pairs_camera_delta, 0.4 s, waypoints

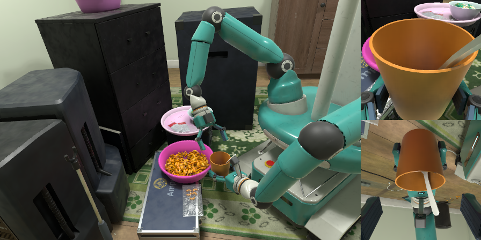R 138 101 918, 38 92 -9, 87 -32 37, 96. L 160 203 952, -44 -21 87, 87 -32 37, 70. Camera 955, -9 -85 -53

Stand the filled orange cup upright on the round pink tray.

R: position x=+7 y=+21 z=+2 | L: position x=+0 y=+0 z=+0 grip=-3
